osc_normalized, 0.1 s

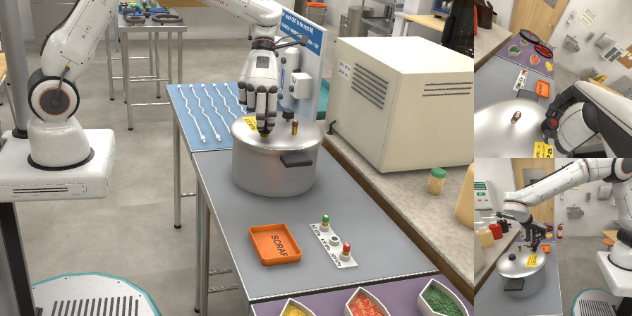R 620 6 220, 2 0 -100, -26 -97 -1, 26, tips 21 40 176, 34 86 178, 8 88 178, -14 61 79, -31 59 72. Base. Camera 333 -1186 735, 15 87 -46, 99 -15 5

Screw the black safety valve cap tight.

[-0.005, 0.001, 0.000, 0.002, 0.000, -0.289, 0.83, 0.000, 0.000, 0.000, 0.000, 0.000, 0.000, 0.000, 0.000, 0.000, 0.000, 0.000, 0.000, 0.000, 0.000, 0.000, 0.000, 0.000, 0.000]
